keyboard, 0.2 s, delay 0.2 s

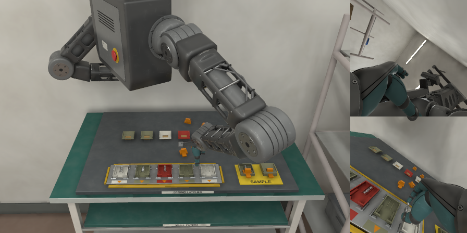R 84 781 905, -1 100 2, -1 -2 100, 18, tips 15 23 124, 15 68 125, 7 43 72, -10 40 64. L -84 355 1175, -24 -90 -37, -97 22 10, 96, tips 15 12 123, 21 -106 124, 4 -106 125, -13 -107 122. Base. Camera 873, 0 54 84, 100 0 0

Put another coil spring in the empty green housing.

R> a7 f12 s2 x3
